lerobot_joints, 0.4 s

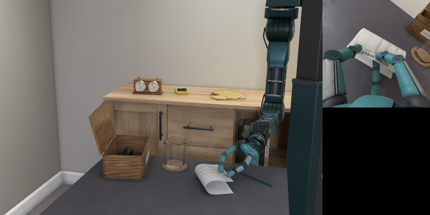R joints -116 0 96 2 -19 116, -70 493 43, 20 86 -47, 92 -33 -21, 26, tips 0 -46 152, 5 3 151, -9 5 153. Torso joints 591. Camera -918 1480 596, 74 -62 -25, -64 -77 0
{"j1.pos": -115.9, "j2.pos": 0.3, "j3.pos": 95.5, "j4.pos": 2.0, "j5.pos": -18.7, "j6.pos": 116.1, "grip.pos": 17, "thumb_x.pos": 0.0, "thumb_y.pos": -46.4, "thumb_z.pos": 152.3, "index_x.pos": 5.3, "index_y.pos": 3.0, "index_z.pos": 150.5, "middle_x.pos": -9.5, "middle_y.pos": 5.5, "middle_z.pos": 153.3, "t1.pos": 591.4}

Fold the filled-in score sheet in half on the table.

{"j1.pos": -117.6, "j2.pos": 3.9, "j3.pos": 96.3, "j4.pos": -9.4, "j5.pos": -30.3, "j6.pos": 133.2, "grip.pos": 8, "thumb_x.pos": 0.0, "thumb_y.pos": -46.8, "thumb_z.pos": 152.3, "index_x.pos": 1.9, "index_y.pos": 1.3, "index_z.pos": 148.7, "middle_x.pos": -7.0, "middle_y.pos": 4.3, "middle_z.pos": 152.1, "t1.pos": 591.4}
